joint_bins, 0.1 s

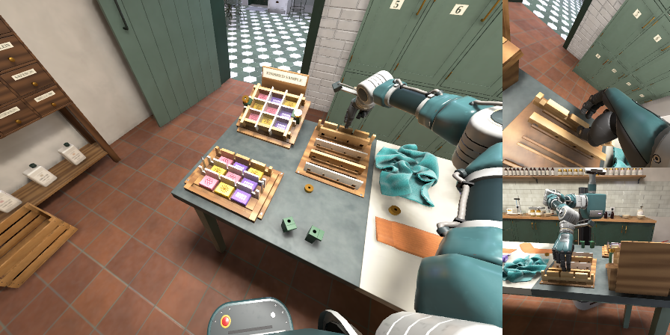R joints 96 51 -115 57 77 -49 49, 697 -464 82, -2 0 -100, 84 -54 -2, 21, tips 15 29 124, 24 65 125, 7 65 126, -9 40 66, -21 39 60. Torso joints 638. Base. Camera 130 -13 553, 62 -6 -78, -10 -99 0

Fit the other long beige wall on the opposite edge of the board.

128 128 128 129 128 128 129 55 128 128 128 128 128 128 128 128 128 128 128 128 128 128 128 128 128 128 128
